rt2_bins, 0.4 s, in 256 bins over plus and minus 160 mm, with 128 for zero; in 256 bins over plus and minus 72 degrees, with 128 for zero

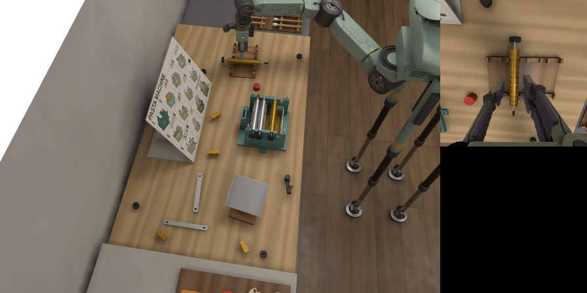R 828 -129 93, 0 0 -100, 6 -100 0, 36. Base. Camera 668 1179 1387, 11 -52 -85, -98 -18 -2

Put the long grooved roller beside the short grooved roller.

0 129 126 122 128 128 127 179 128 128 128
